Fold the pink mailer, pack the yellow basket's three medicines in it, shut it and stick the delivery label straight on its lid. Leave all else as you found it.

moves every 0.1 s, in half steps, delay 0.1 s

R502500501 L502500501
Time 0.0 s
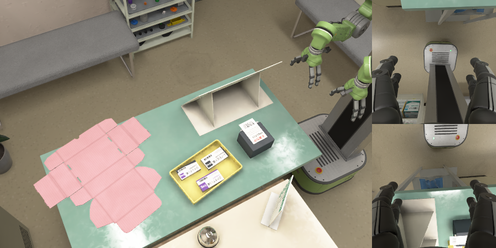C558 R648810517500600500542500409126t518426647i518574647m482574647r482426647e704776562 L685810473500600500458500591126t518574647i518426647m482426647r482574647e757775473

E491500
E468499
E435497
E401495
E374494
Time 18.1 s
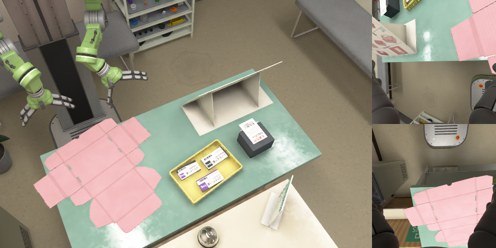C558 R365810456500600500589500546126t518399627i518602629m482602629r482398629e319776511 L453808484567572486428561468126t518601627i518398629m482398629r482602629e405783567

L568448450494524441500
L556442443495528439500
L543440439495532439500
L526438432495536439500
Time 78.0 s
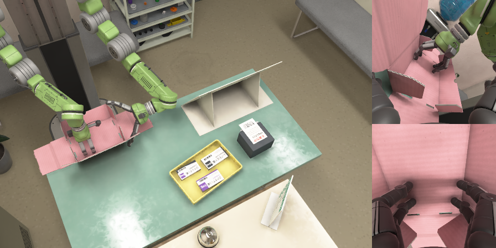C558 R398849443499600500544500410076t518455646i518547646m482541646r482456646e340788493 L433826455410521462457440568126t519601627i518397628m482398629r482602629e437784528

Rm500508501 L480516530466520487500
Ri500488501m500509501 L480520530466520487500i500496496
L483526529464520486500
Rm500510501r500498501 L484532528463520488500
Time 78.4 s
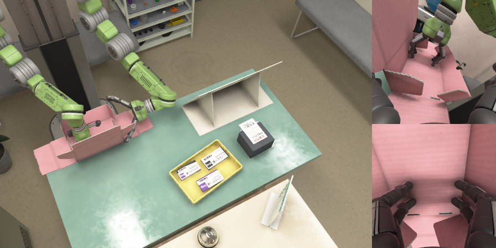C558 R398849443500600500544500410074t518455646i518545646m482542646r482456647e340788493 L431830462408521467461463584126t519601627i518396627m482398629r482602629e436786530

Rm500510501 L485534526465518489500i500497497
Rm500510501 L490536520470516489500
Rr500497501 L495536511471512490500
Ri500494500r500496501 L498534504473510491500i500498498
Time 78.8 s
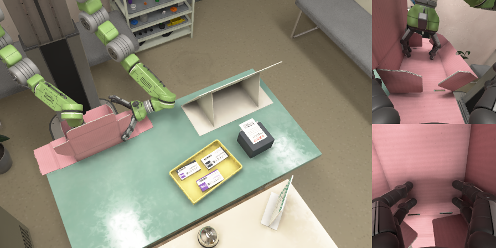C558 R398849443500600499544500410070t518455646i518541647m482544647r482457647e340788493 L430837467407521471468488594126t519601627i518395627m482398629r482602629e436790530

Rm500510500 L499534502475508492500i500499499
Ri500495500r500495501 L501532498478506491500
Ri500496500 L499530497478504491500i500501500
Ri500497501m500511500r500495501 L499524497483502494500i500502501
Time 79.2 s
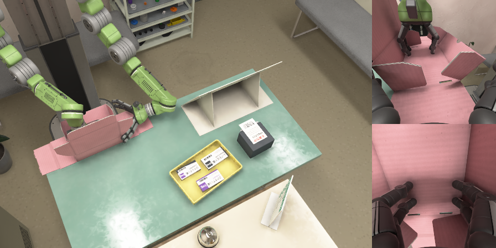C558 R398849443500600500544500410070t518455646i518541647m482543647r482457647e340788493 L431843467407521470471507596126t519601627i518395626m482398629r482602629e438793529

Ri500498501 Le488530510
Ri500499501r500494501 Li500501501
hold
Ri500500501m500512500r500493501 Li500501501
